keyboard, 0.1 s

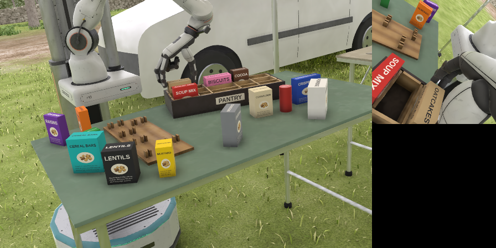R -76 378 1565, -1 100 0, -98 -1 -22, 104, tips 21 4 177, 33 129 178, 9 129 178, -14 57 93, -30 56 84. Base. Camera 491, -4 34 94, 99 12 0

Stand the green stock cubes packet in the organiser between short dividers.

> d5 r15 s3 q1 x17 thumb 0 5 0 index 0 -5 0 middle 0 -5 0
